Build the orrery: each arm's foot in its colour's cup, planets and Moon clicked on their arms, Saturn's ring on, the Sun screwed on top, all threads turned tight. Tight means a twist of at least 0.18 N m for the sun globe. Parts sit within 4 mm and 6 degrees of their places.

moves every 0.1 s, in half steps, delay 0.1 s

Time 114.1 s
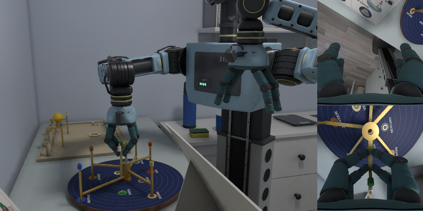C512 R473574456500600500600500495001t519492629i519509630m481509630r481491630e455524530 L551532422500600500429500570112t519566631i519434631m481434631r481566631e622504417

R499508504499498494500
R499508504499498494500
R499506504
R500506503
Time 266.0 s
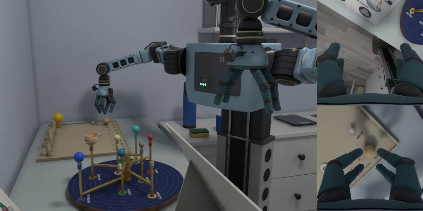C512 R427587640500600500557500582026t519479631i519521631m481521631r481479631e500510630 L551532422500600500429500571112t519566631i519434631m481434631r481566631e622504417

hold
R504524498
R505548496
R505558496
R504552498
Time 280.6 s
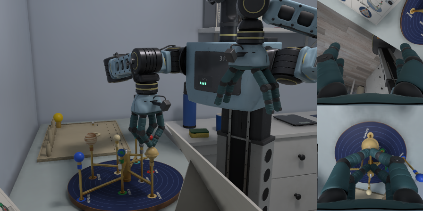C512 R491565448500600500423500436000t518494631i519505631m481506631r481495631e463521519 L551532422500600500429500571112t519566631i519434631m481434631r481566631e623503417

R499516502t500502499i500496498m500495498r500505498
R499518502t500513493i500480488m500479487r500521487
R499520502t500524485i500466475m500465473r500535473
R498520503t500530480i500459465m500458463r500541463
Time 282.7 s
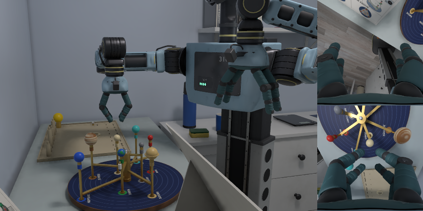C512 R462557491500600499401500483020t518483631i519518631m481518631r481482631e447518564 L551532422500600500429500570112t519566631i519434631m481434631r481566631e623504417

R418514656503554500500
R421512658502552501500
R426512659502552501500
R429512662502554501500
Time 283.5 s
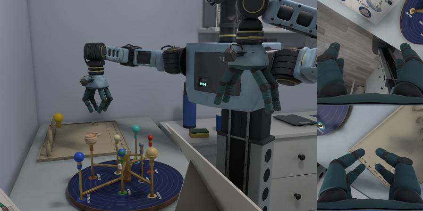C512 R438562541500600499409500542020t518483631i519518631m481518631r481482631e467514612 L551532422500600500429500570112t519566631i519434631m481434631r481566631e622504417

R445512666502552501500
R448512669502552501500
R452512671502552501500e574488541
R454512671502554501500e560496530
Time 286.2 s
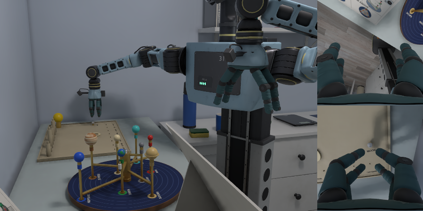C512 R414591639500600500491500600020t518482631i519518631m481518631r481482631e487516626 L550532422500600500429500571112t519566631i519434631m481434631r481566631e622503417

hold
hold
R503524500
R504548501
R504558501
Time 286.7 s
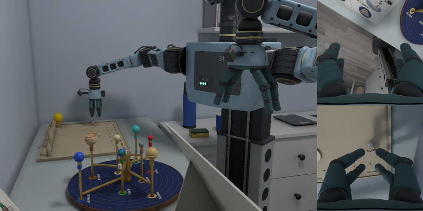C512 R414592639500600500491500600020t518482631i519518631m481518631r481482631e487516626 L551532422500600500429500571112t519566631i519434631m481434631r481566631e622503417

R503550502
R502536501
R502524501
hold
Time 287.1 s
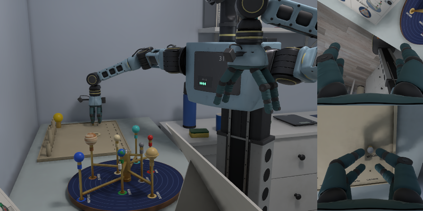C512 R415600639500600500491500600020t518482631i519518631m481518631r481482631e485518625 L550532422500600500429500571112t519566631i519434631m481434631r481566631e622503417

R503504500
hold
hold
Rt500505500i500494500m500495500r500505500
R503498500
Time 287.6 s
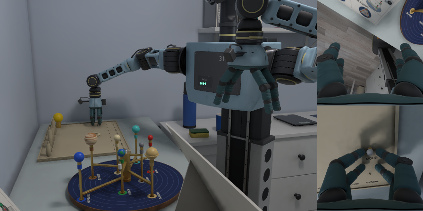C512 R415602639500600500491500600020t518482631i519518631m481518631r481482631e484518624 L550532422500600500429500570112t519566631i519434631m481434631r481566631e622503417

Rt500506500i500494500m500495500r500505500
Rt500506500i500494500m500495500r500505500
Rt500501500i500499500m500495500r500505500
Ri500499499m500495500r500505500
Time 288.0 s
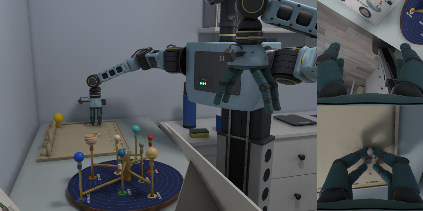C512 R415602639500600500491500600009t518488632i519513632m481513631r481487631e484518624 L550532422500600500429500571112t519566631i519434631m481434631r481566631e622503417

Rm500495500r500505500
Rm500495500r500505500
Rt500503499i500496499m500498499r500502499
Rt500507498i500491497m500493497r500506497
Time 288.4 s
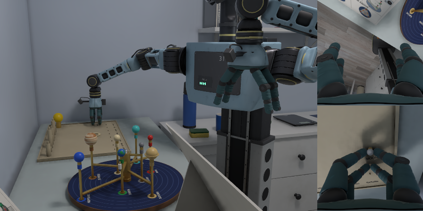C512 R415602639500600500491500600010t518487632i519514631m481507631r481492631e484518624 L550532422500600500429500571112t519566631i519434631m481434631r481566631e622503417

R503496500m500494496
R503484500i500491497m500493497r500506497
R504470495500498500500i500490496r500506497
R508454473500482500500t500506497
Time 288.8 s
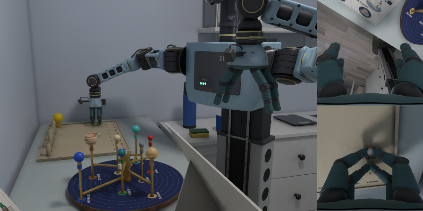C512 R415602639500600500491500600008t518489631i519513631m481506630r481494630e484518624 L550532422500600500429500570112t519566631i519434631m481434631r481566631e622503417

R515442444500464500500m500493497r500507497
R523444402500438500500t500507497i500489496m500492496r500508497
R530450373500418500500t500508497i500487495m500491495r500509496e536486515
R534460351500404500500t500509497i500485494m500489495r500511495
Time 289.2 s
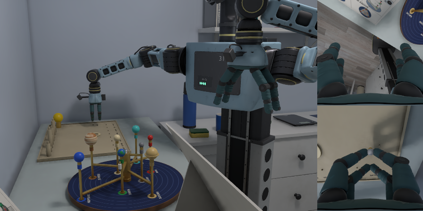C512 R416594631500600500475500597007t518489631i519513631m481506630r481494630e489515627 L550532422500600500429500571112t519566631i519434631m481434631r481566631e622503417

R538464343498398499500t500510496i500484493m500488494r500512494
R538466339498396499500t500511495i500482492m500486493r500514493
R541466338498394499500
R542468337498394499500e479500492
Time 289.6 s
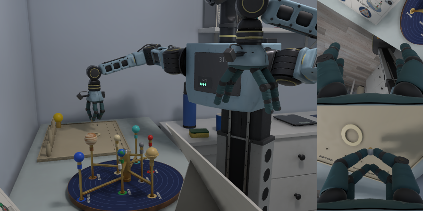C512 R421588607500600501428499570006t518490631i519512631m481505630r481494630e492513628 L551532422500600500429500570112t519566631i519434631m481434631r481566631e622504416

R544468338498394499500e464508485
R545468336498394499500
R545466336498394499500
R546468339498394499500
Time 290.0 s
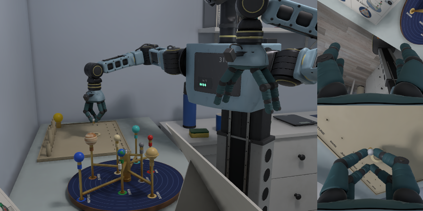C512 R427583580499600501402499518006t518490631i519512631m481505630r481494630e487513626 L551532422500600500429500570112t519566631i519434631m481434631r481566631e622504416

R548468339498394499500
R548468339497394498500
R550468340500394497500
R550468340500396497500
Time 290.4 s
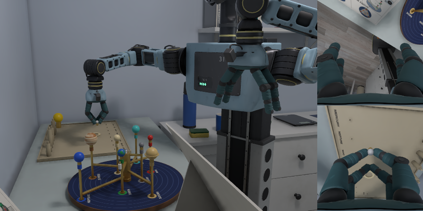C512 R434578554499600501408499460006t518490631i519512631m481505630r481494630e475515618 L551532422500600500429500571112t519566631i519434631m481434631r481566631e622504417

R550468343498396499500
R552468341498396499500
R553468342498396499500e420510370
R553466342498396499500e430504357
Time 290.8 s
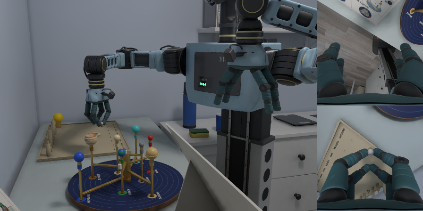C512 R441573528500600501446501416006t518490631i519512631m481505630r481494630e459517602 L551532422500600500429500571112t519566631i519434631m481434631r481566631e622504417

R555466344497396500500e446500349
R555466344497396500500e458492346
R556466345497396500500e474492341
R558468346498396499500e490490337
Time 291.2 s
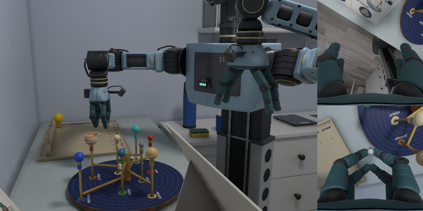C512 R449567502500600501502501400006t518490631i519512631m481505630r481494630e448518578 L551532422500600500429500571112t519566631i519434631m481434631r481566631e622504417

R558468346498396499500e506490339
R558468346497396500500e521488338
R558468346497396500500e538482343
R560468347497396500500
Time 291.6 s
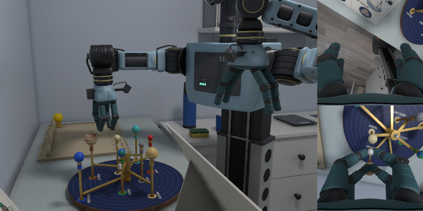C512 R458562477501600501557501418006t518490631i519512631m481505630r481494630e448516552 L551532422500600500429500571112t519566631i519434631m481434631r481566631e622503417

R560470350497396500500
R558478356497402500500
R553494370497410500500
R540526403497432500500
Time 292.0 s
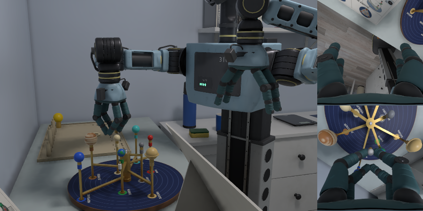C512 R467557452501600502593500463006t518490631i519512631m481505630r481494630e457513526 L551532422500600500429500571112t519566631i519434631m481434631r481566631e622504417

R525554436496454502500
R511570468
R501566488
R497546500497498500500
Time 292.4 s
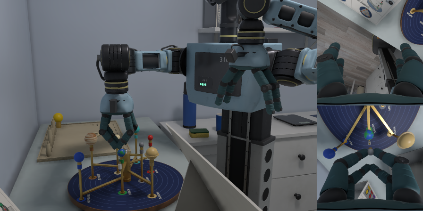C512 R473565438500600501600500495006t518490631i519512631m481505630r481494630e468517514 L551532422500600500429500571112t519566631i519434631m481434631r481566631e622504417

R498524503
hold
hold
hold
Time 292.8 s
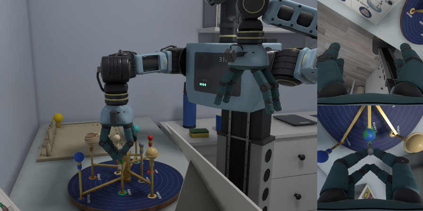C512 R473569437500600500600500496006t518490631i519512631m481505630r481494630e468518514 L551532422500600500429500571112t519566631i519434631m481434631r481566631e622504417

hold
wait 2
R498500506
hold
hold
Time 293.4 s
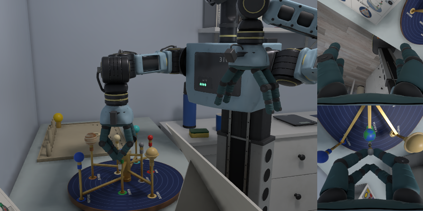C512 R472570437500600500600500496006t518490631i519512631m481505630r481494630e467518514 L551532422500600500429500571112t519566631i519434631m481434631r481566631e622504417

hold
R499498504
hold
Rt500510496
R499502504
R499510504
R500516503e502502501
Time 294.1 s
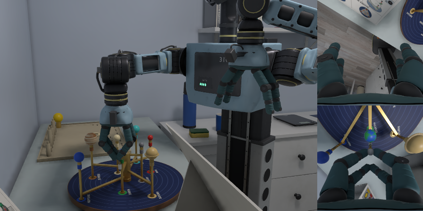C512 R472570438500600500600500496006t518490631i519512631m481505630r481494630e467518514 L551532422500600500429500571112t519566631i519434631m481434631r481566631e622504417

R500516503
R500514503
R500512503
R499510504
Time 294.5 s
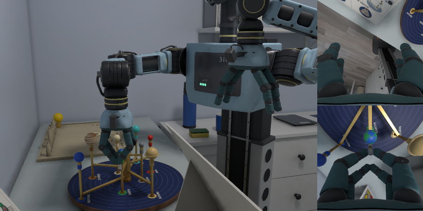C512 R472573438500600500600500496006t518490631i519512631m481505630r481494630e467519514 L551532422500600500429500571112t519566631i519434631m481434631r481566631e622504417

R499508504i500481491
R499506504
hold
hold
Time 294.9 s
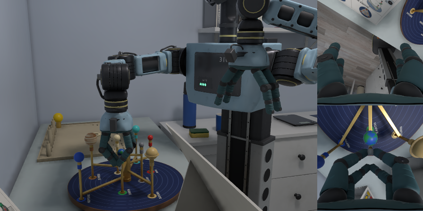C512 R472574438500600500600500496006t518490631i519512631m481505630r481494630e467520514 L551532422500600500429500571112t519566631i519434631m481434631r481566631e622504417

hold
Rt500508497i500484493m500488494r500512494
Rt500504499i500493498m500495498r500505498
Rt500499500i500501500m500501500r500499500
Rt500497500i500503500m500503500r500497500
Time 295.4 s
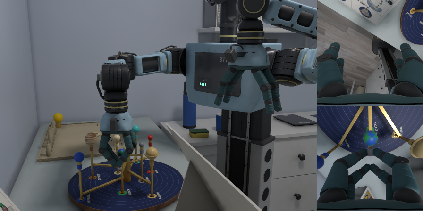C512 R472574438500600500600500496007t518489631i519513631m481506630r481494630e467520514 L551532422500600500429500571112t519566631i519434631m481434631r481566631e622504417

Rt500495500i500505500m500505500r500495500
Rt500493499i500506499m500509500r500491500
Rt500496500i500504500
Ri500501500m500507501
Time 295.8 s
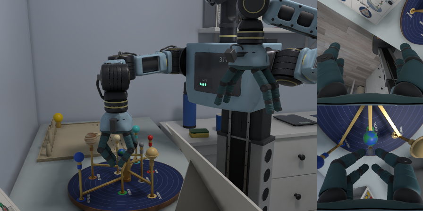C512 R472574438500600500600500496019t518483631i519518631m481512631r481488631e467520514 L551532422500600500429500571112t519566631i519434631m481434631r481566631e622504417

R502498504i500499500r500497500
R502492504
R500482503m500501500
R500478503
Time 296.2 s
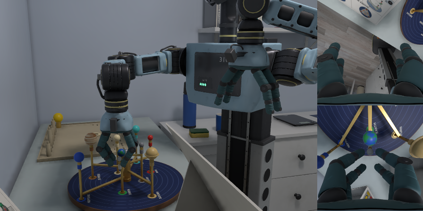C512 R472574438500600500600500496019t518482631i519518631m481517631r481483631e467520515 L551532422500600500429500571112t519566631i519434631m481434631r481566631e622504417

R500478503
R502484504
hold
hold
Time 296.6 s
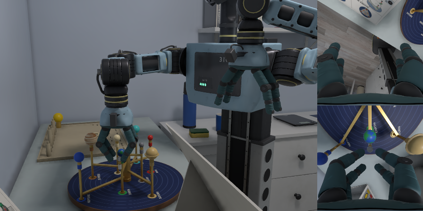C512 R472571438500600500600500496019t518482631i519518631m481517631r481483631e467518514 L551532422500600500429500571112t519566631i519434631m481434631r481566631e622504417

R500498503
hold
R500498503
hold
Rt500504500i500496500m500496500r500503500
Rt500505500i500495500m500495500r500504500
Rt500505500i500495500m500495500
